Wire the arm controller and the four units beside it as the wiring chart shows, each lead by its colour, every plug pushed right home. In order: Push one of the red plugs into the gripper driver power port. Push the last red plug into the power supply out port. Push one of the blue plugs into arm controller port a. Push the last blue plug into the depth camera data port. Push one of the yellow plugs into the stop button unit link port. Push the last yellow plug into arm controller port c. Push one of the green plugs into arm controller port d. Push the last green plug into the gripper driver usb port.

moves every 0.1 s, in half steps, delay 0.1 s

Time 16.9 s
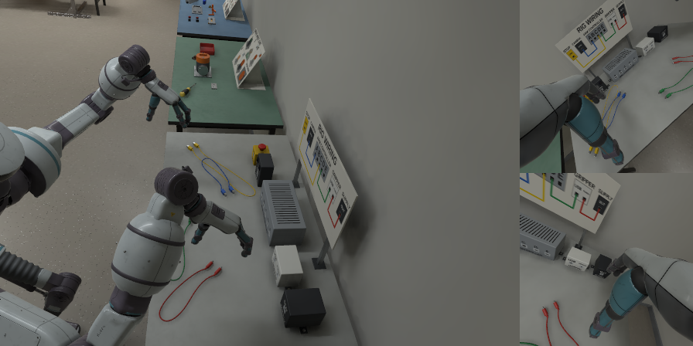C541 R500703397500600500600500490119t521486652i530630654m506630655e433721322 L435698538500600500400500509119t521514652i530370654m506370654e345724586

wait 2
R500502500
Re496498499 L500502500e496500499
Le494498498
Re493492496 Le494498498
Re493494496 Le495498496
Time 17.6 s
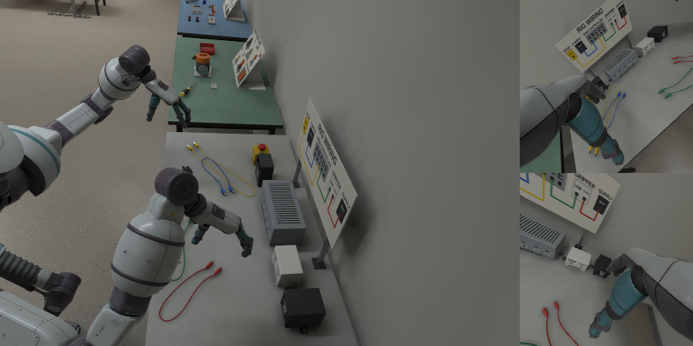C541 R500703397500600500600500490119t521486652i530630654m506630655e432721322 L435698538500600500400500509119t521514652i530370654m506370654e344724586

Re491492495 Le493496496
Re489492495 Le493496496
R500502500e489488495 Le491496495
Re488488492 Le489496495
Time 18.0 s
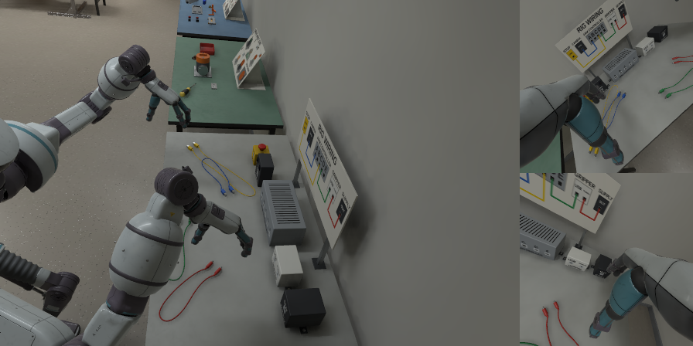C541 R500703397500600500600500490119t521486652i530630654m506630655e430718321 L435698538500600500400500509119t521514652i530370654m506370654e342723585

Re488486492 Le489496495
Re487486494 Le490496493
R502502501e485486494 Le488494492
Re485484494 L500502500e486494492
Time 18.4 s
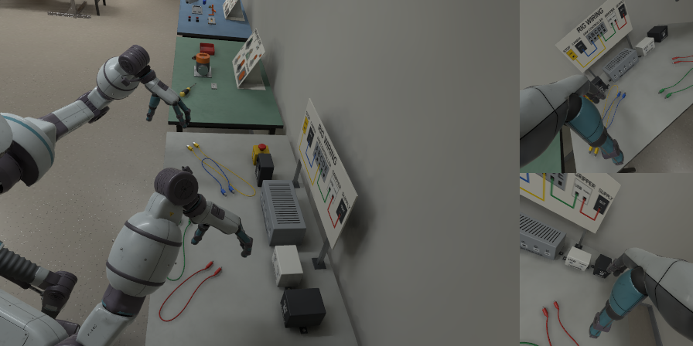C541 R500703397500600500600500490119t521486652i530630654m506630655e427715320 L435698538500600500400500509119t521514652i530370654m506370654e340722584

Re485484494 Le488494492
Re485484494 Le488496490
Re485482494 Le488494490
Re485482494 Le486494490
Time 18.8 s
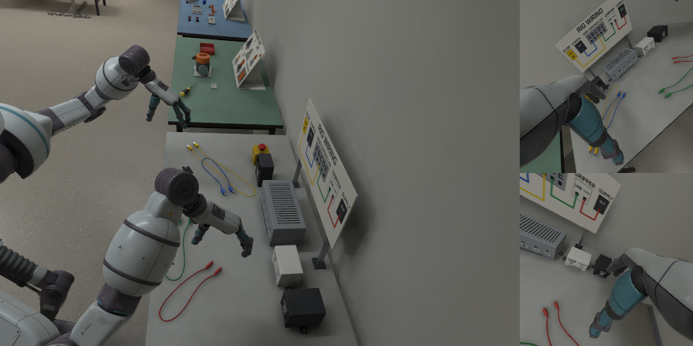C541 R500703397500600500600500490119t521486652i530630654m506630655e424711318 L435698538500600500400500509119t521514652i530370654m506370654e337721582

Re485482494 Le486492490
Re483482493 L500500500e486492490
Re483480493 Le487492488
Re483480495 Le485492487
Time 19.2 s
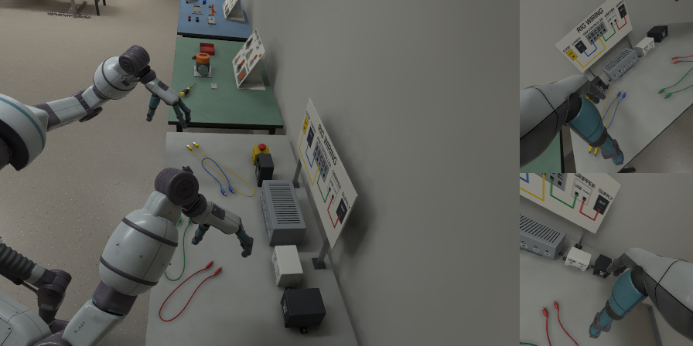C541 R500703397500600500600500490119t521486652i530630654m506630655e420707317 L435698538500600500400500509119t521514652i530370654m506370654e334719580

Re483478495 Le485490487
Re483476495 Le485490487
Re483476495 Le483490487
Re481476494 Le483488487
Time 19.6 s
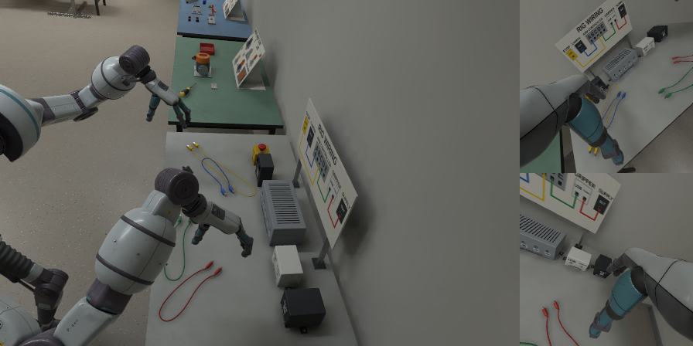C541 R500703397500600499600500490119t521486652i530630654m506630655e417702316 L435698538500600500400500509119t521514652i530370654m506370654e331717577

Re481474494 L500498500e484488485
R500500500e478472496 Le484486485
R500498500e480472496 Le484486485
Re484478498 Le484490489
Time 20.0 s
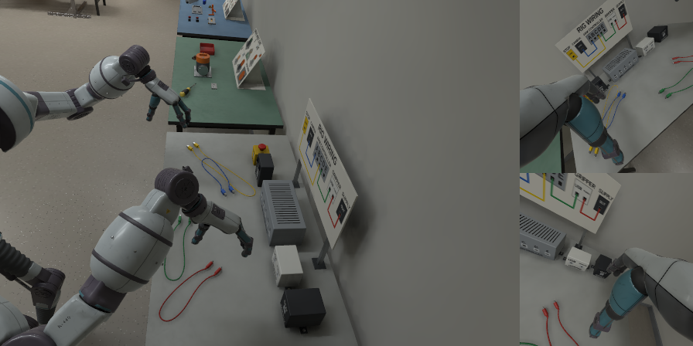C541 R500703397500600499600500490119t521486652i530630654m506630655e412696315 L435698538500600500400500509119t521514652i530370654m506370654e327714574

R500500500e488484499 L499500502e490492491
R500498500e490486499 Le491492493
Re492486498 L500496500
L500496500
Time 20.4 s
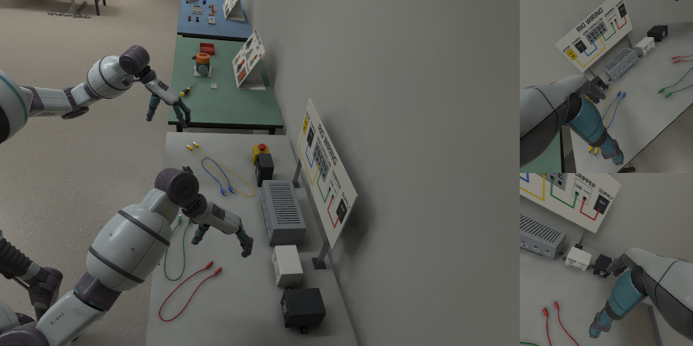C541 R500703397500600500600500490119t521486652i530630654m506630655e410693315 L435698538500600500400500509119t521514652i530370654m506370654e325712572

R500498500
hold
hold
R499498502
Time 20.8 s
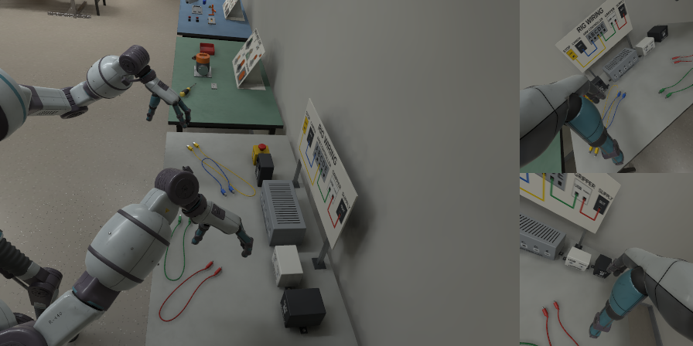C541 R500703397500600500600500490119t521486652i530630654m506630655e410693315 L435698538500600500400500509119t521514652i530370654m506370654e325712572

hold
hold
hold
Ri498500500m500488500
Ri495500500m500458491
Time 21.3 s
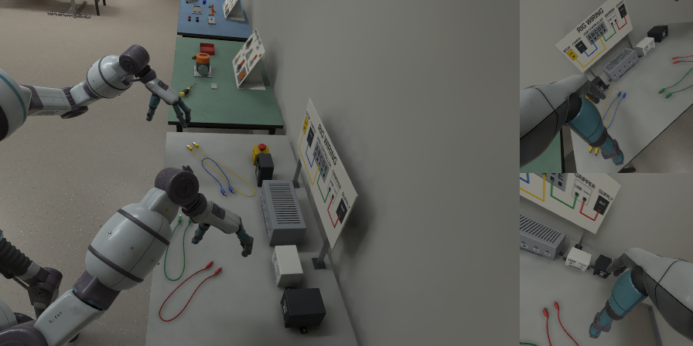C541 R500703397500600500600500490119t521486652i530630654m506630655e410693315 L435698538500600500400500509119t521514652i530370654m506370654e325712572

Ri493500499m501434464
Ri494500499m503444446
Rm501472457
Rm501493476
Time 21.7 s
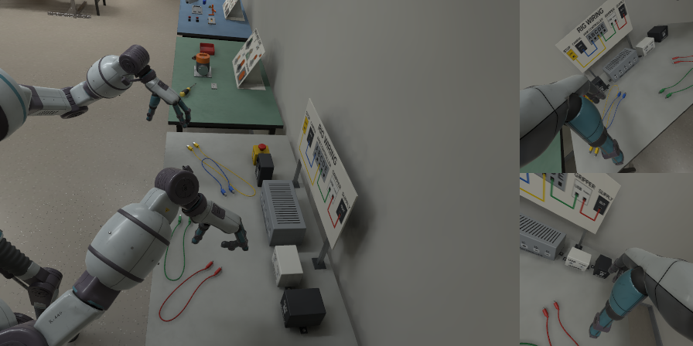C541 R500703397500600500600500490087t521486652i523629653m507558609e410693315 L435698538500600500400500509119t521514652i530370654m506370654e325712572

Rm501498490
Rm500499495
hold
hold
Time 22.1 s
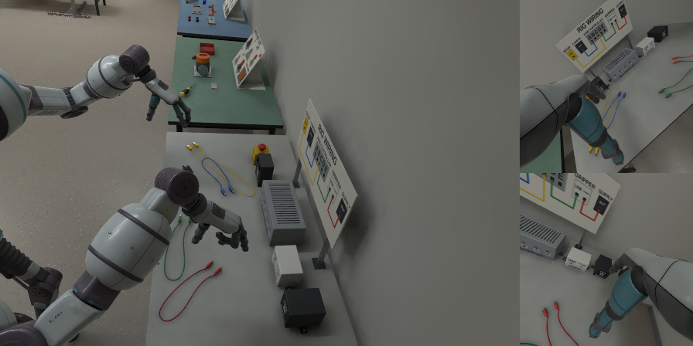C541 R500703397500600500600500490085t521486652i522629653m508554593e410693315 L435698538500600500400500509119t521514652i530370654m506370654e325712572

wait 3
R498512501502504499500t500502500i500491502
R495528503507508498500t500505501i500488502
R491544504507510496500t500508501i500487501
R490552507508512494500t500509501i500489500e474536495
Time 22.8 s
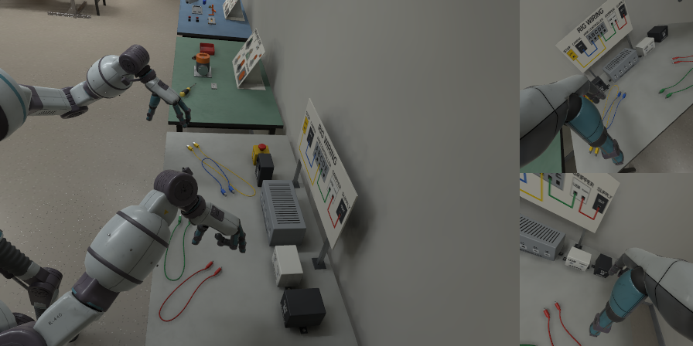C541 R499708398501600503599499485074t522492653i522617655m508554593e408697314 L435698538500600500400500509119t521514652i530370654m506370654e325712572

R486558513510512495500t500510500i500490500e474538497
R483558514510512495500t500510500i500490498
R482562513509512496500t500510500i500490493
R481556515510512495500t500510500i502490487
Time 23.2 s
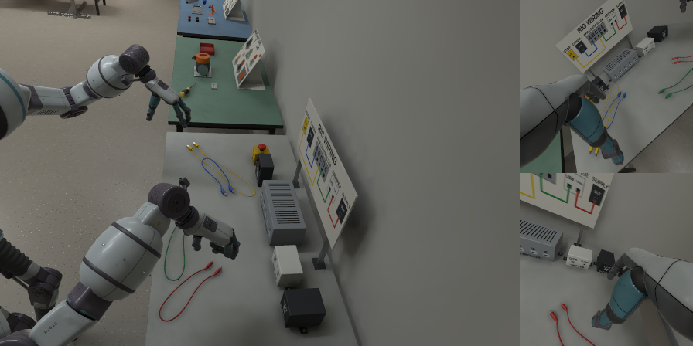C541 R496719401505599509597497477056t522503653i522604653m508554593e402706314 L435698538500600500400500509119t521514652i530370654m506370654e325712572

R480554517510512495500t500510496i502491484
R478554519509512496500t501510490i502491489
R479554517507514496500t502511484i502491495e476538505
R478556519508514494500t502509484i502491498e474536505
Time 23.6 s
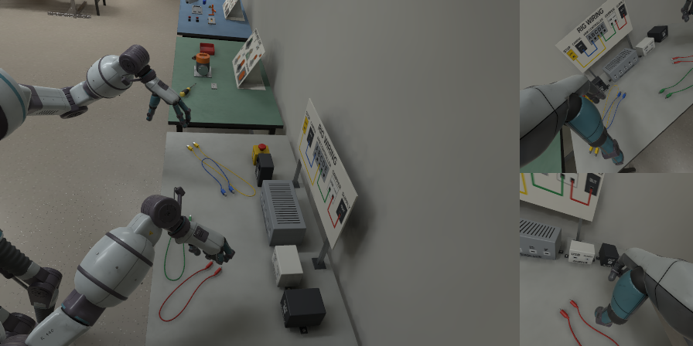C541 R492731405510598516595496468035t523517646i525591636m508554593e396716315 L435697538500600500400500509119t521514652i530370654m506370654e325712572

R478556519510512495500t501509490i501494499
R480556517510512495500t500509496i500496500
R481558515509512496500t500509499
R483560516509512496500t500501501i500499500
